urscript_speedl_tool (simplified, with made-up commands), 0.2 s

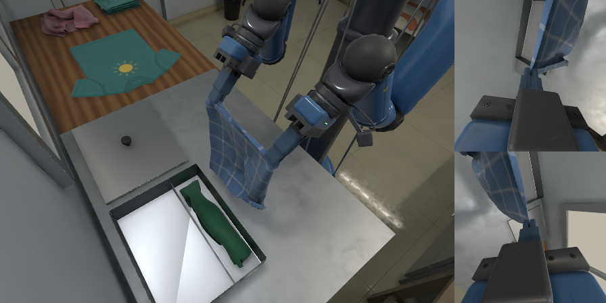R -15 420 455, -50 74 -45, -64 -67 -38, 2. L 101 419 294, -59 74 -34, 57 67 48, 4. Base. Camera 729, 2 81 58, 100 -2 0

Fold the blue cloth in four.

right: speedl(in_tool([0.000, 0.000, 0.000, 0.00, 0.00, 0.00]), a=5)
right: rq_move(255)
left: speedl(in_tool([0.000, 0.000, 0.000, 0.00, 0.00, 0.00]), a=5)
left: rq_move(255)
set_base([0.000, 0.000, 0.00])
